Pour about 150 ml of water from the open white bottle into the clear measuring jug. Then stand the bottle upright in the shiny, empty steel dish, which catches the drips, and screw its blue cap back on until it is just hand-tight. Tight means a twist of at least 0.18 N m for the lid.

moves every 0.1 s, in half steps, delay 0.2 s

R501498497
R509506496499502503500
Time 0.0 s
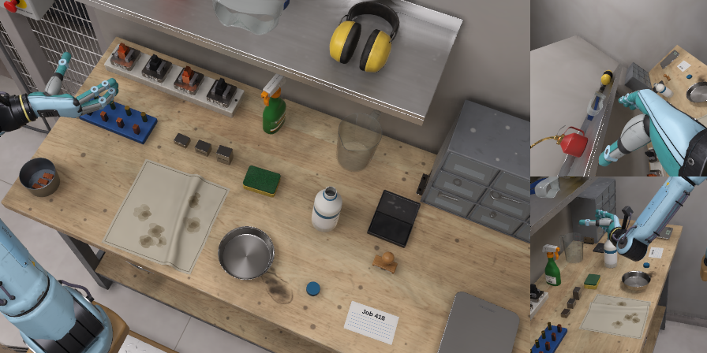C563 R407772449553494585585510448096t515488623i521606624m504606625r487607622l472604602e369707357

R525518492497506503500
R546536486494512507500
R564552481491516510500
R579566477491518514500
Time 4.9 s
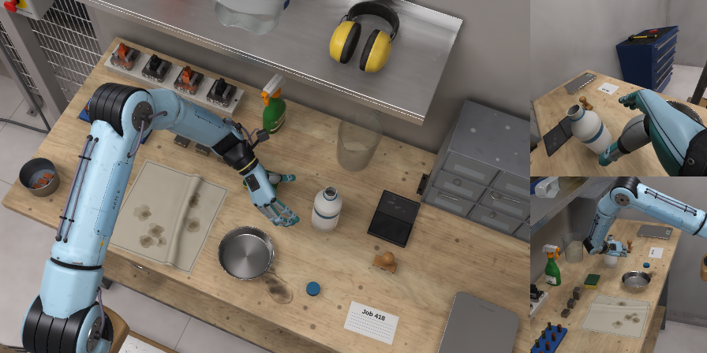C563 R519866419576564502502500400096t515488623i521605624m504606625r487606622l472604602e432758415

R563540501t500504501i500496501m500495500r500496500
R572546502t500507501i500496501m500499500l500498501
R574548503t500502500i500499500m500499500l500499500
R565542502t500503501i500499500m500499500r500499500l500499501
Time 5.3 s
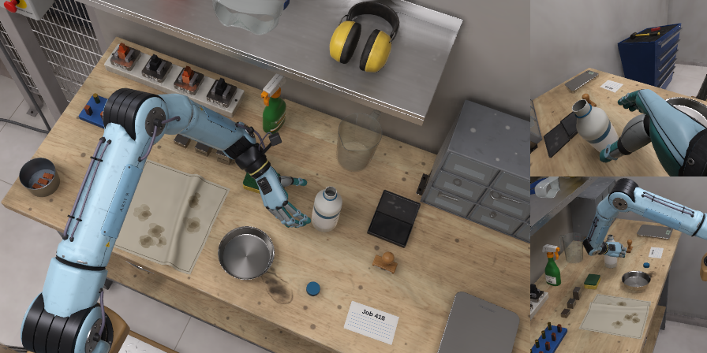C563 R529873420576565502502500400090t515494625i521599626m504600625r488601622l472601604e439767416

R554536500t500497500i500501500e535552501
R543526500l500499501
R534522499l500499500
R522512500
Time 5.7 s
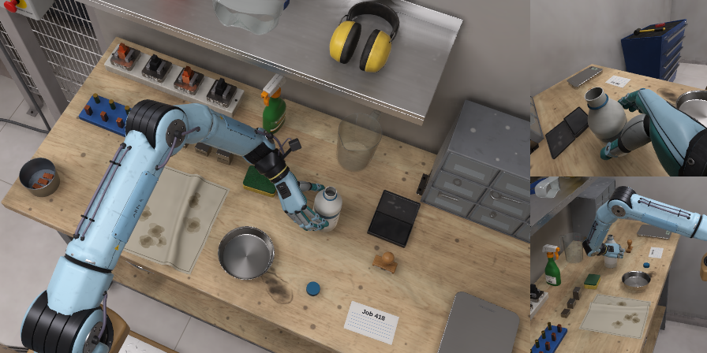C563 R540880420576565502502500400090t515494625i521599626m504600625r488600622l472600605e447776416

hold
hold
hold
hold
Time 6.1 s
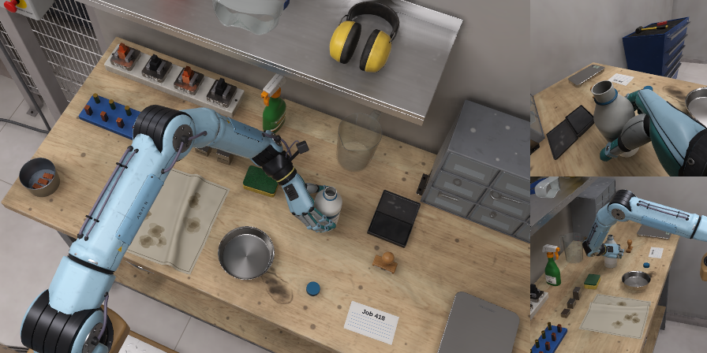C563 R543882421576564502502500400090t515494625i521599626m504599625r488600622l473596607e449779415

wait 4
Rt500499500m500499500r500499500l500498501
Rt500503500i500497500m500495500r500495500l500495502
Rl500495502
Rt500503500i500497500m500495500r500495500l500496501
Ri500497499m500495500r500495500l500496501
Rt500500499m500495500r500495500l500494500
Rt500502499i500497499m500495500r500495500l500494500
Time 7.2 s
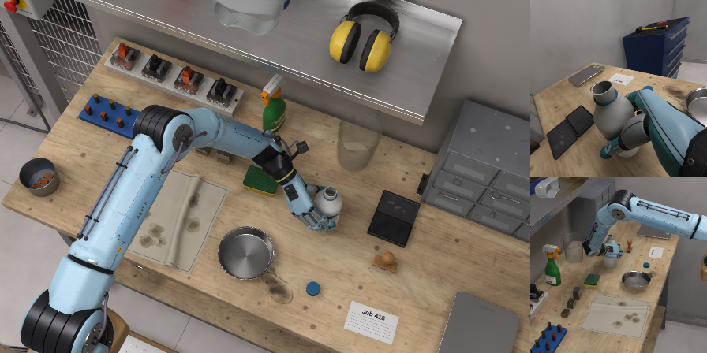C563 R543882421576564502502500400082t515497625i521596626m504594625r488594622l473590609e449779415

Rt500503500i500495500m500495500r500495500l500495500
Rt500504500i500494500m500495500r500495500l500495500
Rt500505500i500493500m499500500r500495500l500494500
Ri500494500m500501500r500495500l500495500
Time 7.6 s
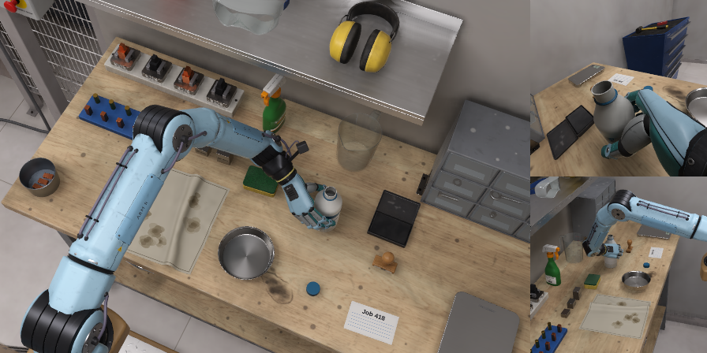C563 R543882421576564502502500400075t515499624i521590625m504589625r488588622l473583609e449779415

Rt500504500i500494500r500495500l500495500
Rt500504500i500499500r499500500l500495500
Rt500506500i500497500m500498500r500499500l500506500
Rt501524498i500488499m500493499r500497500
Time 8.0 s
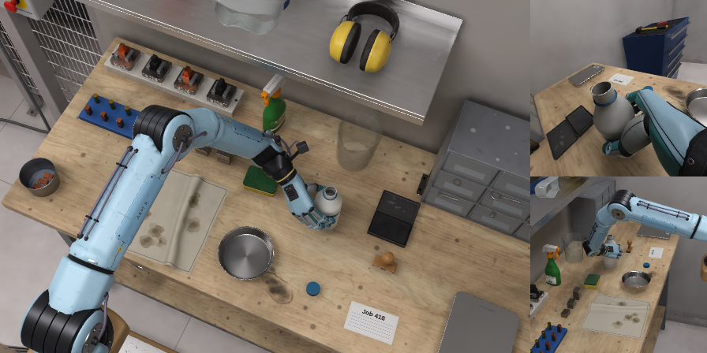C563 R543882421576564502502500400068t515504624i521584625m504589625r488583622l473576609e449779415

Rt502541493i500478498m500488499r501494500
Rt503547489i499474496m500487498r501493499
Rr500492499
Rt503547487i499471494m500485497r500492499l500497500
